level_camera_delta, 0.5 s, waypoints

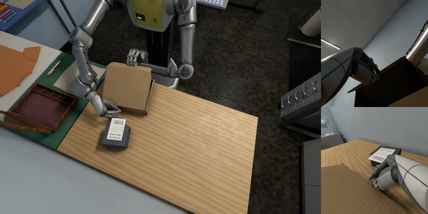R -236 767 336, 65 74 14, 21 0 -98, 0, tips 18 45 134, 25 55 135, 7 54 135, -11 55 132. L -174 671 592, -18 -10 -98, -2 100 -9, 0, tips 17 -41 134, 25 -57 135, 7 -57 135, -12 -57 132. Base. Camera 812, 1 90 43, 100 -1 0

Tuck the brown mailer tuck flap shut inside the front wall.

R500500501t500503499i499497499m500500500 L499511497501500499500t495487495i499505498m499506497r500501499 B500500500
